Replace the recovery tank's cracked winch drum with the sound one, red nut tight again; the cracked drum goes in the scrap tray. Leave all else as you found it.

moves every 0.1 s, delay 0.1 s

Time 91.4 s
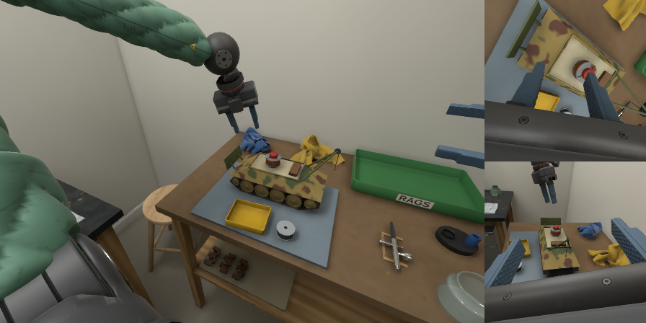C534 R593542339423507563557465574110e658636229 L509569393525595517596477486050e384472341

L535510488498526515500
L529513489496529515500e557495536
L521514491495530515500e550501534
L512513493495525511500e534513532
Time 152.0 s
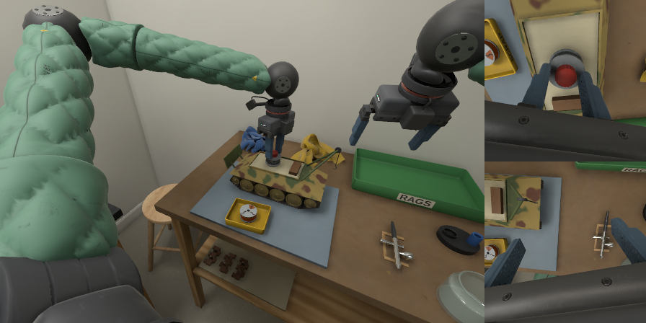C534 R577557350505594534599500484110e669537257 L525587388500600500555500584036e402506378

L500497499501446500500
L500499498500445500500e508489499
L501498498500444500500
L500498499500446500500e509488498
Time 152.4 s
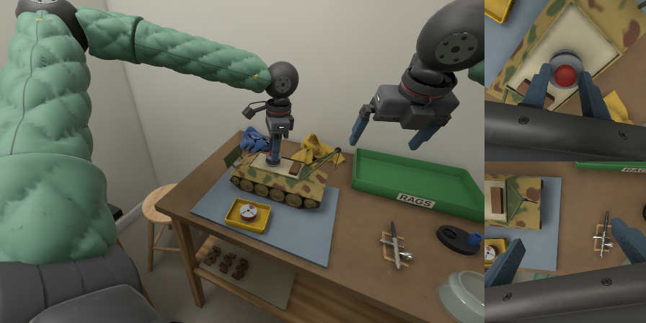C534 R577557350505594534599500484110e669537257 L525587388500600500475500597036e403501376

L500498499501445500500
L500498499501445500500e510486497
L500498498500445500500
L500499498500445500500
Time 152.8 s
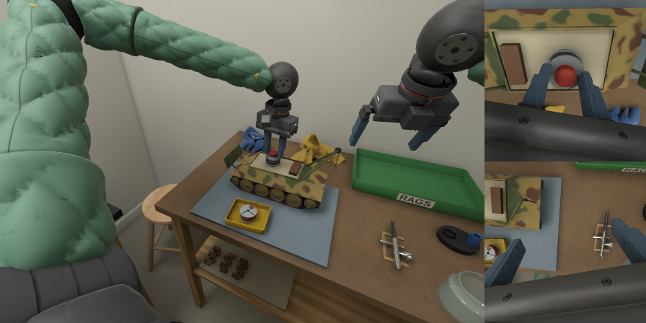C534 R577557350505594534599500484110e669537257 L525587388500600500411500546036e405494374

L500498499500445500500e513482494
L500498499500444500500
L500498499500446500500e515482494
L500498499500446501500
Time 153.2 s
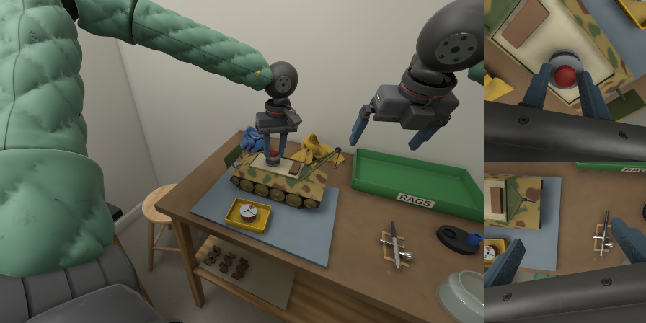C534 R577557350505594534599500484110e669537257 L525587388500600500407500464036e409485369

L500498498500449501500e517481494
L500498498501468500500
hold
L500498499500499500500
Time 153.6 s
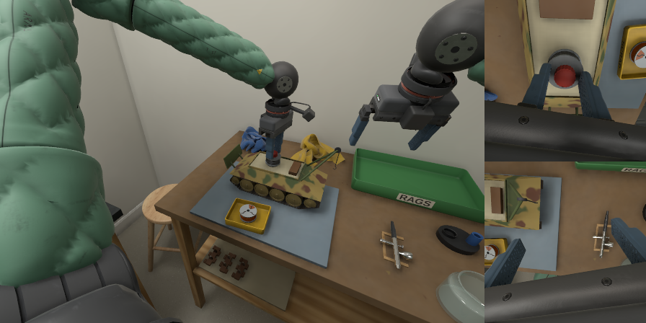C534 R577557350505594534599500484110e669537257 L525587388500600500442500418036e411479366

L500498499500500500464
hold
hold
hold
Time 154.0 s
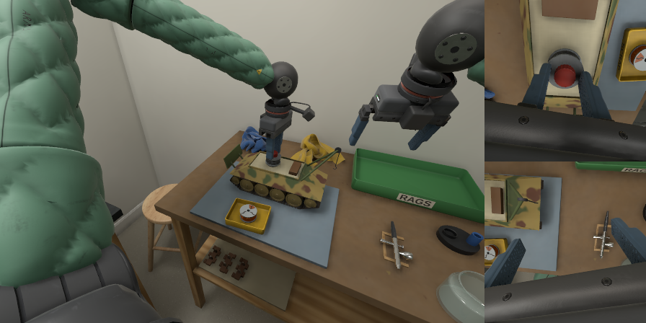C534 R577557350505594534599500484110e669537257 L525587388500600500443500418025e412479366

hold
hold
L500498498500504500500
L500498498500524500500
L500498498500544500500
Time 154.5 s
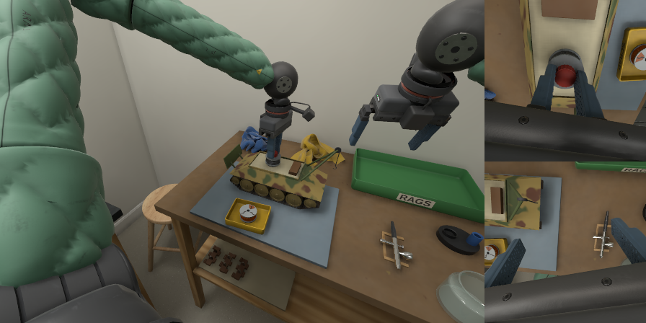C534 R577557350505594534599500484110e669537257 L525587388500600500436500423025e410481367

L500498498500552500500e496525516
L500498498500555500500
L500498498500555500500e498525515
L500498498500556500500
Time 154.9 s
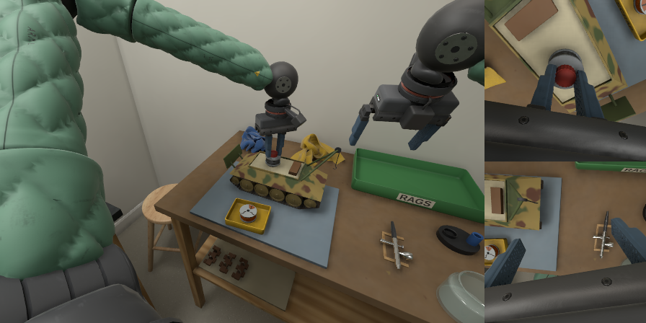C534 R577557350505594534599500484110e669537257 L525587388500600500400500491025e406490372

L500498498500554500500
L500498498500554500500e500519511
L500498498500555500500
L500498498500556500500e502518510
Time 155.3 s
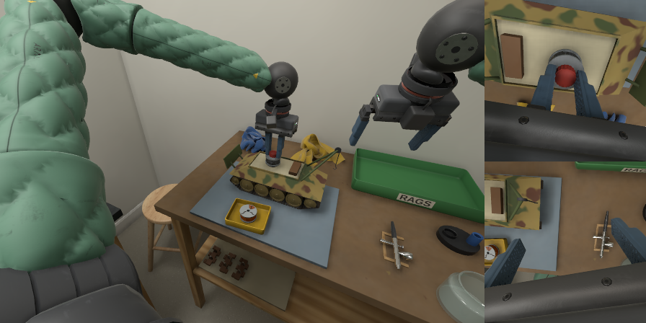C534 R577557350505594534599500484110e669537257 L525587388500600500426500567025e403498375

L500498498500556501500
L500498499500555500500e503514508
L500498499500554500500e502517509
L500498499500554500500
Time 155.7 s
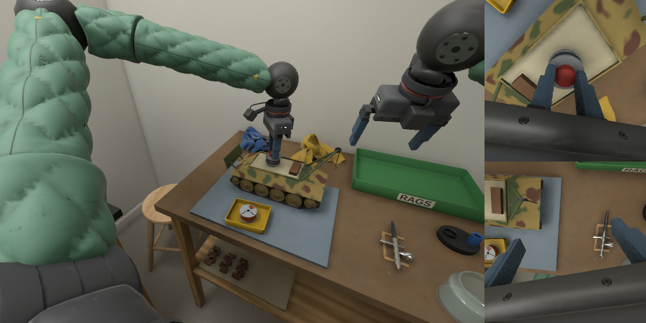C534 R577557350505594534599500484110e669537257 L525587388500600500501500600025e402504378

L500498499500555500500
L500498499500555500500e503512507
L500498499500555500500
L500498499500555500500e503511506
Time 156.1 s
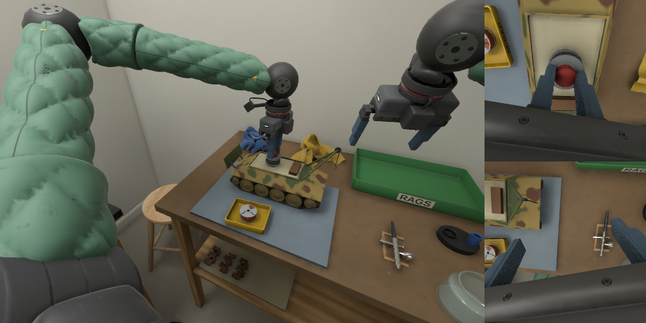C534 R577557350505594534599500484110e669537257 L525588388500600500575500566025e401509379

L500498499500556500500
L500498499500554500500e505511506
L500498499500555500500
L500498499500551500500
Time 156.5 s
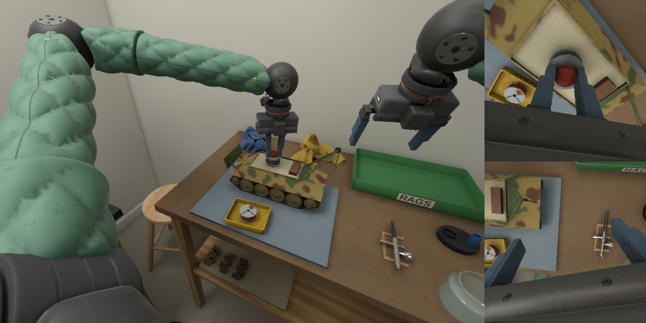C534 R577557350505594534599500484110e669537257 L525588388500600500599500489025e400513381

L500498499500532500500e504506504
hold
L500498499500502500500
hold
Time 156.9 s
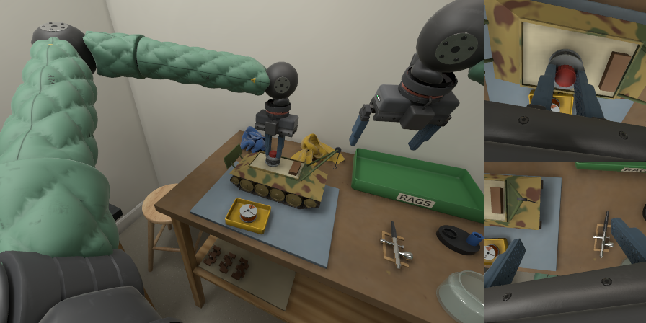C534 R577557350505594534599500484110e669537257 L525587388500600500588500452025e400515381

hold
L500498499500513500500
L500498499500526500500
L500498499500531500500e505506504
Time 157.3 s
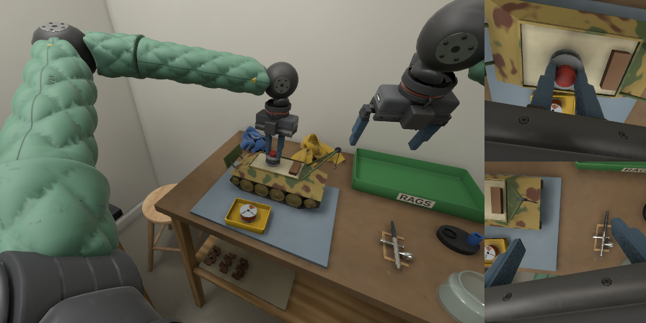C534 R577557350505594534599500484110e669537257 L525587388500600500580500440025e400515381

L500499499500530500500
L500499499500519500500
hold
hold
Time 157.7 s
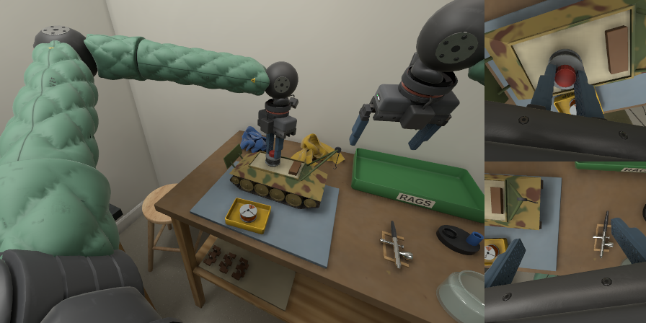C534 R577557350505594534599500484110e669537257 L525587388500600500556500417025e400516382

L500499498500516500500
L500499498500528500500e505505504
L500499499501520500500
hold
